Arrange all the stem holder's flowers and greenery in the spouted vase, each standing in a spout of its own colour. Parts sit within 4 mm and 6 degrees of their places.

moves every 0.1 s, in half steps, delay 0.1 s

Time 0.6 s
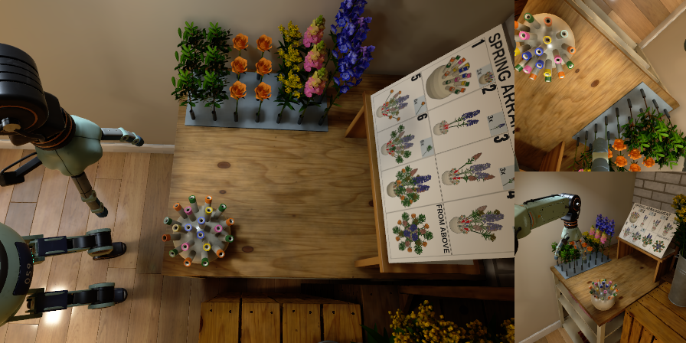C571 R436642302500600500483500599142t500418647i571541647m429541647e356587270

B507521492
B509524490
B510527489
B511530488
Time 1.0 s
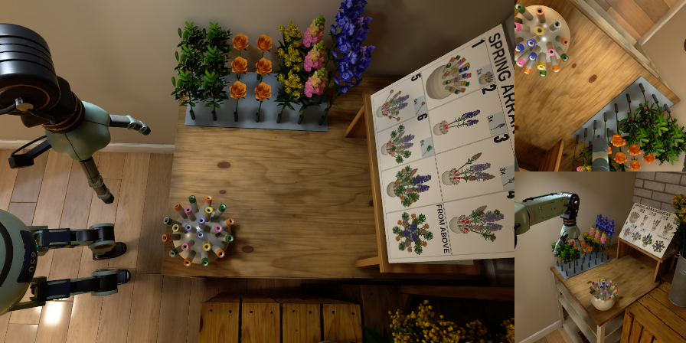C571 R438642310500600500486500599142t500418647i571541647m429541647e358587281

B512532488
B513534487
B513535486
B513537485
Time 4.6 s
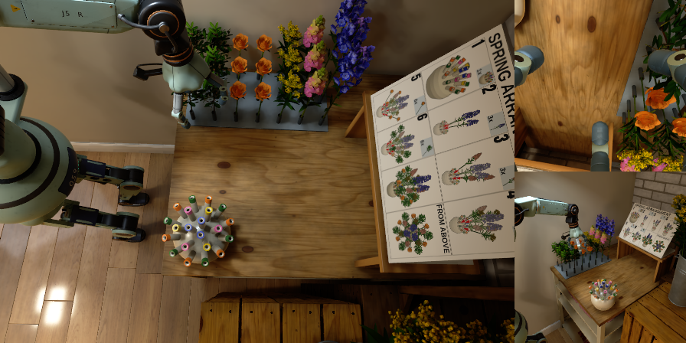C571 R476671349515598489548503588089t500443647i543525647m457525647e383589339

R506558485503530479500t500508500i489494500m511494500
R503554485506528479500t500509500i489494500m511494500
R498554486508528478500t500511500i489494500m511494500
R494552487510528478500t500512500i489494500m511494500
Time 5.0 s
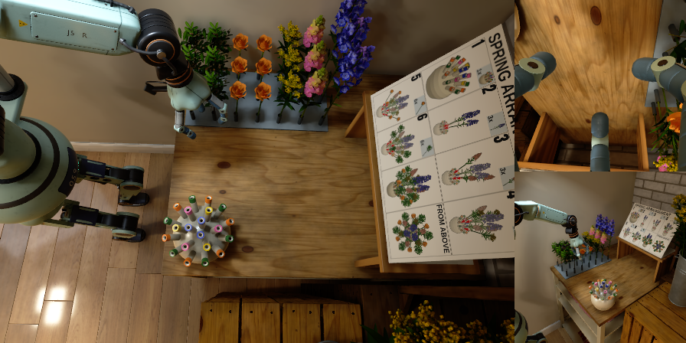C571 R477683345527595487566492575063t500453647i531518647m469518647e381589339

R493548488513528478500t500512500i489494500m511494500
R491546492516526479500t500512500i489493500m511494500
R488544495517524480500t500513500i495497500m505497500
R486542496520524480500t500513500i495497500m505497500
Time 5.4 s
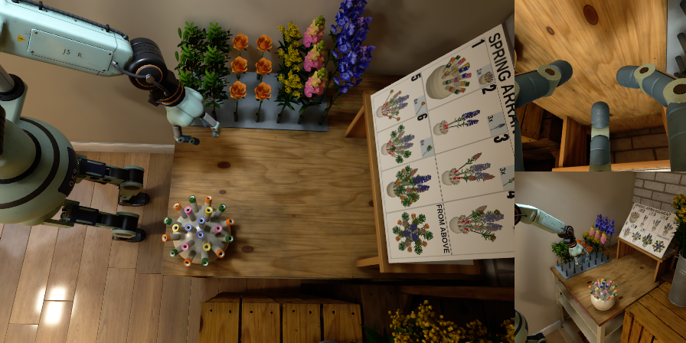C571 R476694343540591490577473558033t500468647i518510647m482511647e380588338

R485542497523522481500t500513500
R484540500524520482500t500502499i493496498m507496498
R484536503526520484500t500504499i499499499m501499499
R484534506528518487500t500503500
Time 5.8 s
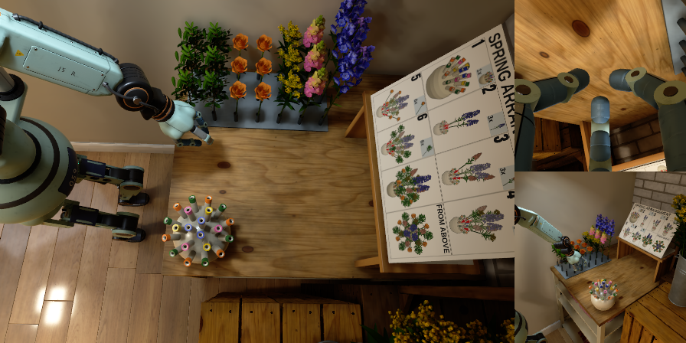C571 R473703343551586498580454538018t500480646i513508646m487508646e379588337

R484534509531516490500
R485532510532516489500
R486532512534514490500
R485530513533512493500
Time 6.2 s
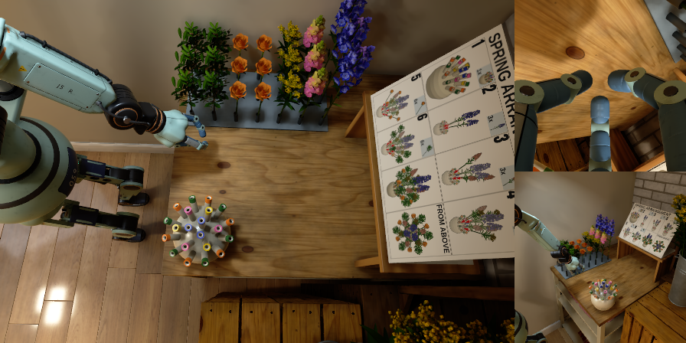C571 R470710345559580510579441515018t500484647i515508646m485508646e383589336

R487526516535512494500
R489522517536510496500
R489520517536508499500
R489518517536508499500
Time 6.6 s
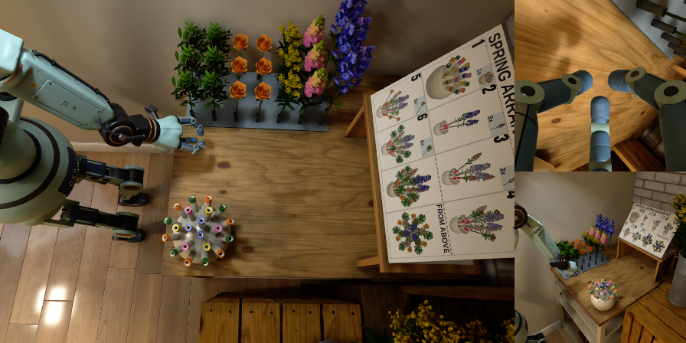C571 R467715349563574525577437492018t500484647i515508646m485508646e388592334

R491516518536508499500
R491514518537504500500
R491510518538504502500
R491508518537502503500
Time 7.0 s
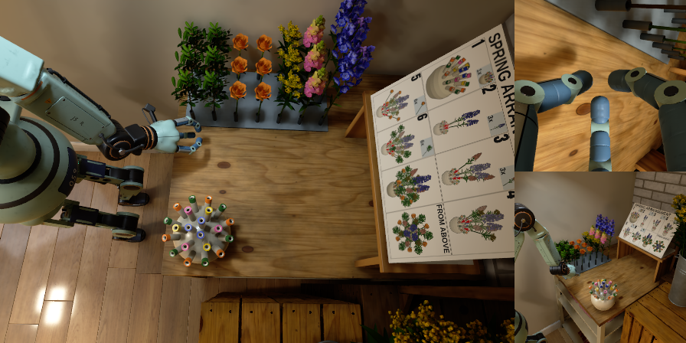C571 R465718353564565541577443471018t500484647i515508646m485508646e395596331

R493508516537502503500
R496506517537500503500
R493504516538500505500
R493500516536498506500
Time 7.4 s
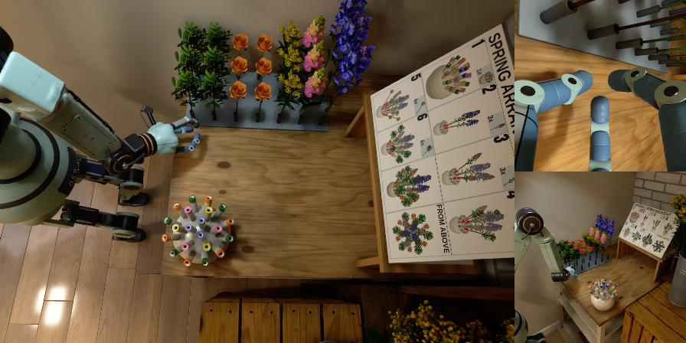C571 R464719358563553557578456456018t500484647i515508646m485508646e403602327

R493500514536496506500
R492500512536494506500
R492498512536494506500
R491496511536494506500
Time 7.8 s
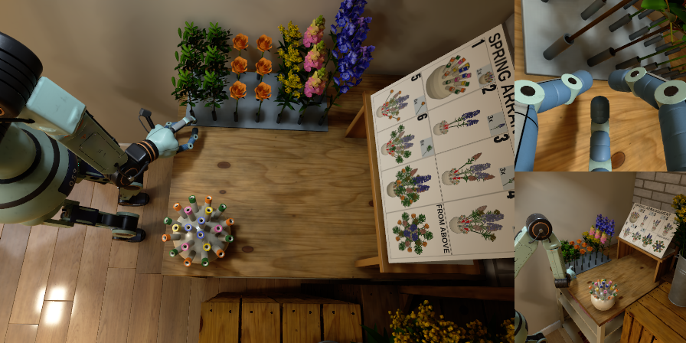C571 R462718361558539571581473448018t500484647i515508646m485508646e411609323

R491498508535492507500
R490498506535490507500
R488496505533490509500
R488496505531490508500
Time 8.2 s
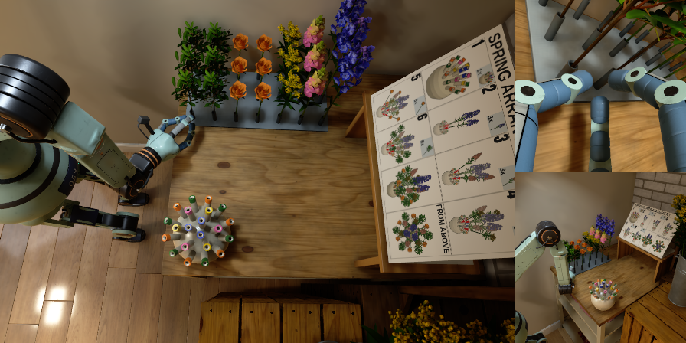C571 R459717363552522583585492448018t500484647i515508646m485508646e417618318

R490498503526490507500
R494500505519492505500
R498500507513496503500
R500500506507498502500
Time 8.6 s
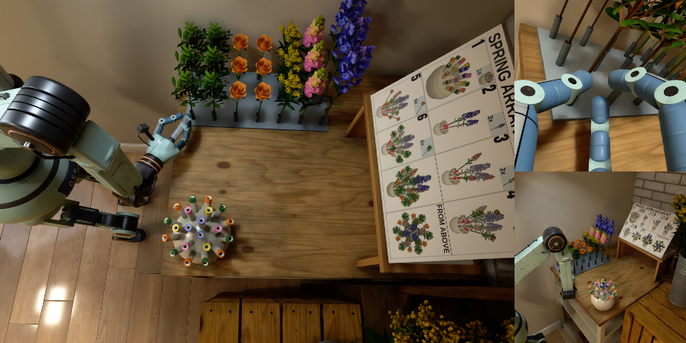C571 R457716364546510588588505454018t500484647i515508646m485508646e421624316

hold
hold
R504498505499500498500
R509498511
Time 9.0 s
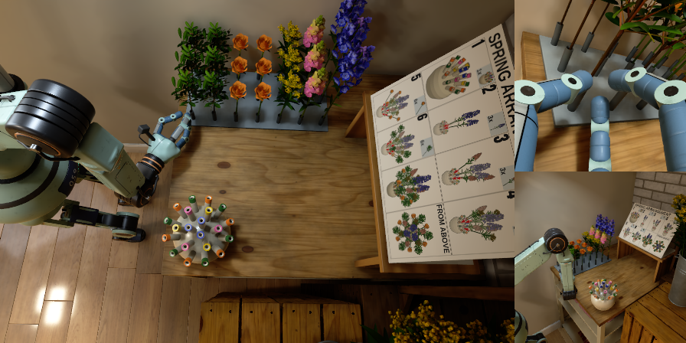C571 R457716365545508589589507454018t500484647i515508646m485508646e422624316

R514498520497500497500
R518498527499500496500
R517498530499500496500
R517500530
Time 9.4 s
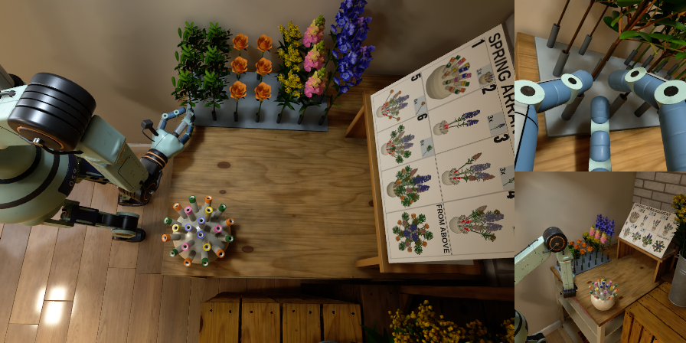C571 R460715370545508589589504454018t500484647i515508646m485508646e423624320

R511500522499500498500
R507500515
hold
hold
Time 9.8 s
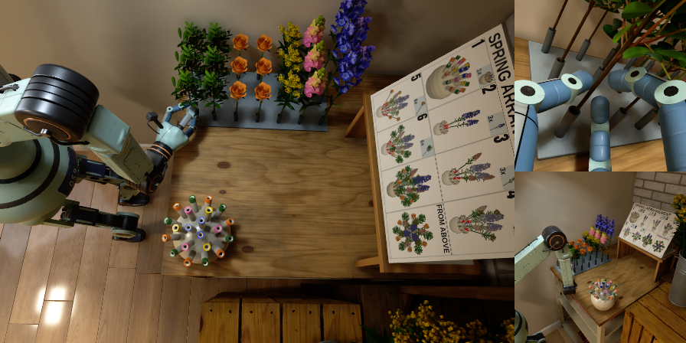C571 R463715374545508589589502454018t500484647i515508646m485508646e423624323

hold
R499502498
hold
R496500501
R494500502
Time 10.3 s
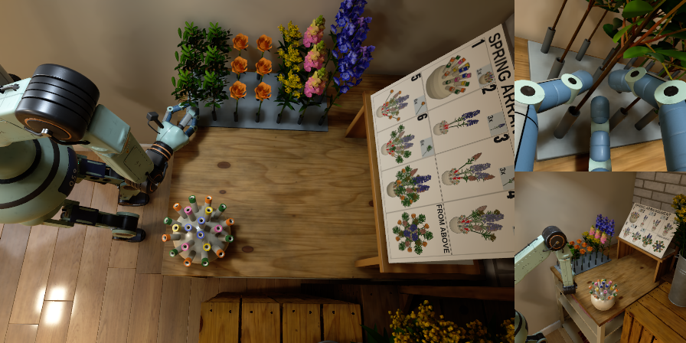C571 R462715374545508589589502454018t500484647i515508646m485508646e423624323

R493500504
R494500502
R497500503
hold
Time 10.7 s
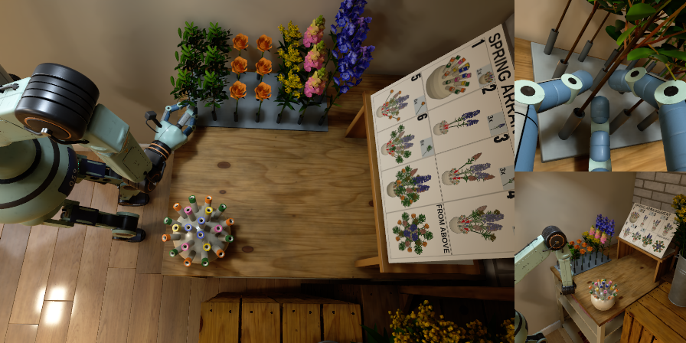C571 R461715375545508589589503454018t500484647i515508646m485508646e423624323

hold
hold
Rt500509497i497499501m501499501
Rt500510496
Rt500510496i497499500m501499500
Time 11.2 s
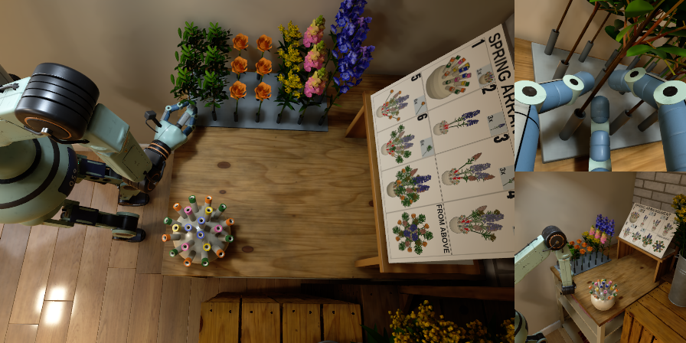C571 R461715375545508589589502454013t500490645i513508647m485508647e423624323

Rt500510495i497498499
Rt500509496i497496498m502499499
Rt500509495i496494497m503498498
Rt500509495i496492497m504497498
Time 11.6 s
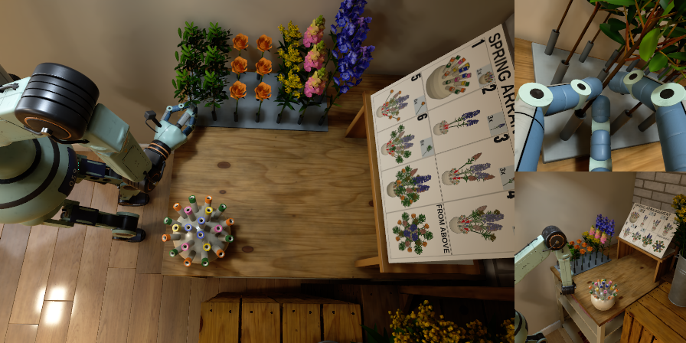C571 R461715375545508589589503454010t500494643i512509647m486509647e423624323

Rt500509495i496491496m504496497
Rm504495497
hold
hold
Rt500496499i503502500m497502500
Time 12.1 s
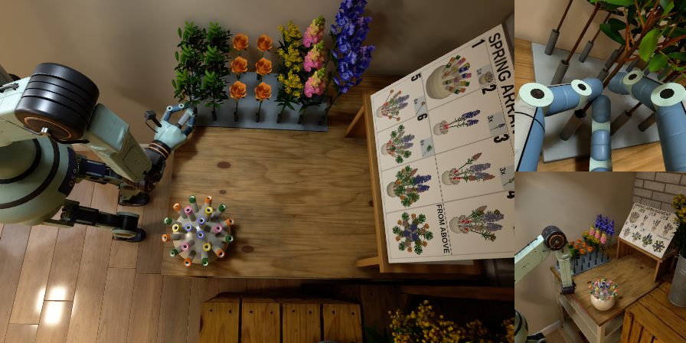C571 R461715375545508589589503454009t500494643i512509647m487508646e423624323

hold
Rt500496500i503502500
Rt500495500
Rt500494502i500499500m500499500
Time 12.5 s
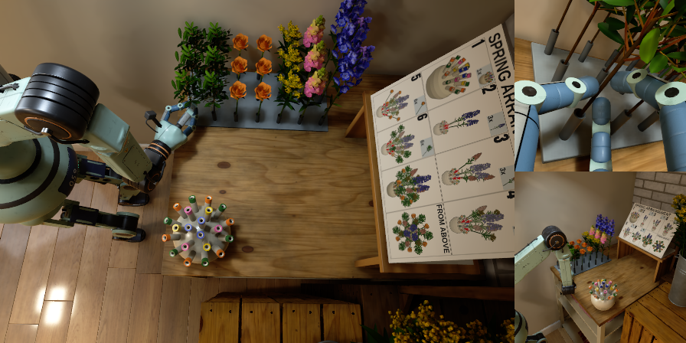C571 R461715375545508589589502454017t500489643i515511647m484510646e423624323

Rt500494503
Rt500495503i500498500
hold
hold
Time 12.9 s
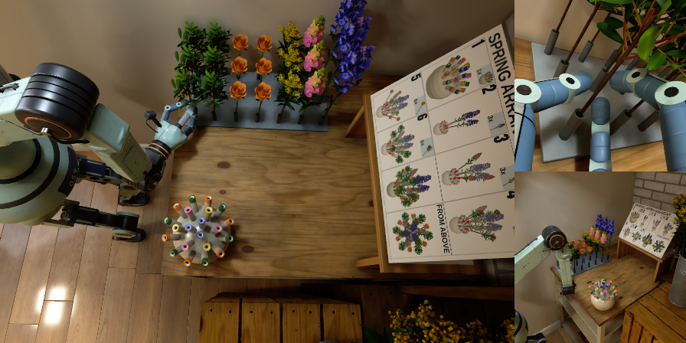C571 R461715375545508589589502454020t500482646i515509647m485509646e423624323

R505500496
R510500494m500499501
hold
hold
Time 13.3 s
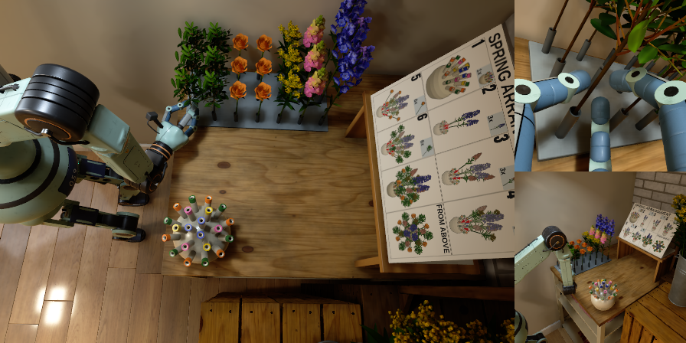C571 R462715374545508589589502454020t500482646i515509647m484509647e423624323

hold
R501500502
R503500503
R498500504
R495500504
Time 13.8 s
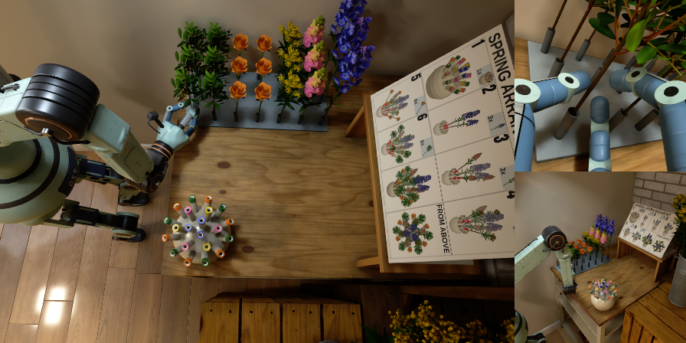C571 R462715375545508589589502454020t500482646i515509647m485508647e423624323

R493498504
R493498504
hold
hold
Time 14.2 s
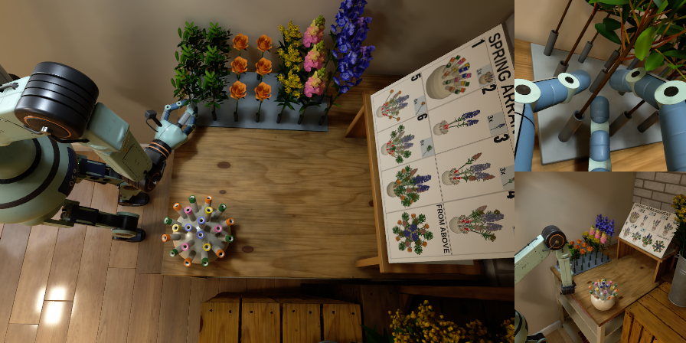C571 R461715375545508589589503454020t500482646i515509647m485508647e423624323

hold
Rt500506500i497498500m502499500
Rt500508498
Rt500509497
Rt500510496
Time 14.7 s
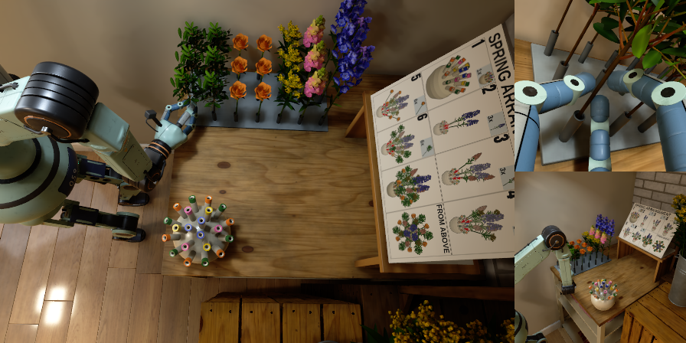C571 R461715375545508589589502454012t500489645i513508647m486508647e423624323

Rt500509497
Rt500508497i498498499
Rt500508497i498495499m501499499
Rt500509496i497493498m501497498
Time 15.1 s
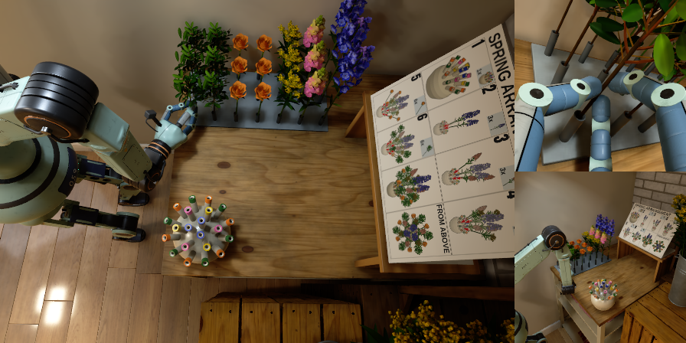C571 R461715375545508589589503454010t500493644i512509647m486509647e423624323

Ri497491497
Ri496491496m501495498
Rm502494498
hold
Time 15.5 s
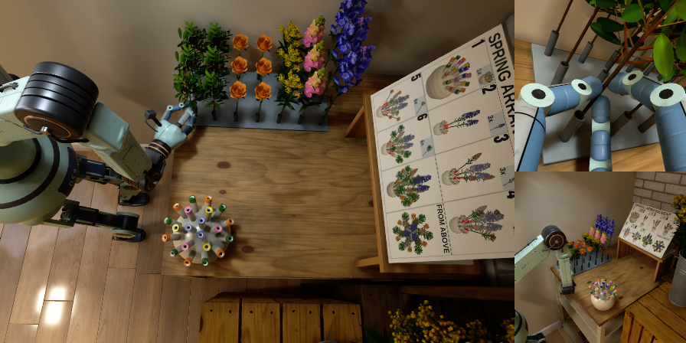C571 R461715375545508589589503454009t500493644i511509647m486508646e423624323

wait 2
R500500500
R500488500
R501474502
R501460502
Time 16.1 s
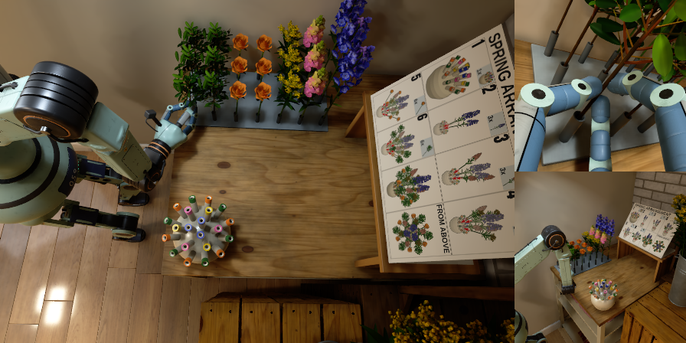C571 R461713375545508589589503454009t500493644i511509647m486508646e421621324

R500452500m501499501
R499452498m501498501
R499456493m502497500
R497464474504504502500m502495499
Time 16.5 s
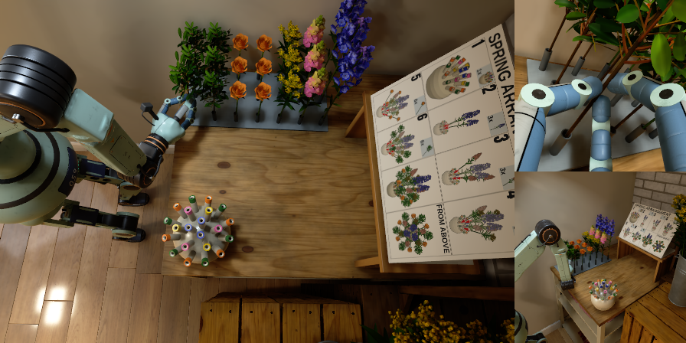C571 R461704375545508589589503454009t500493644i511508647m486510648e414612325

R493468451507510502500m502493498
R492468426509516505500m501493498
R497466409512520508500
R503466401513522510500
